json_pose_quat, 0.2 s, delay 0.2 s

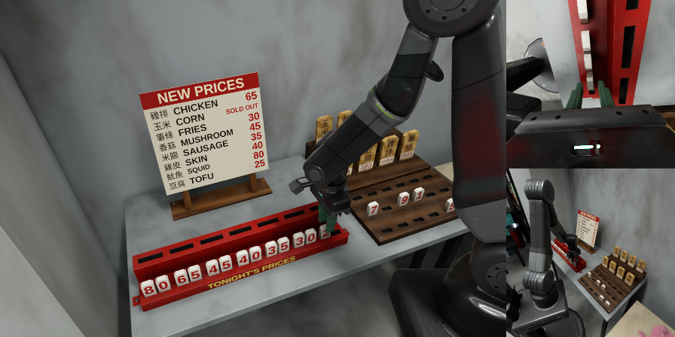R 296 261 50, 0 0 -100, 93 36 0, 28. Base. Camera -294 399 685, 79 5 -61, 3 -100 -5
{"arm": {"position": [0.296, 0.261, 0.050], "rotation": [0.001, -0.566, -0.824, 0.002], "gripper": 0.028}, "base": [0.000, 0.000, 0.000]}

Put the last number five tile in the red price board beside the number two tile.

{"arm": {"position": [0.308, 0.215, 0.073], "rotation": [0.001, -0.567, -0.824, 0.003]}}
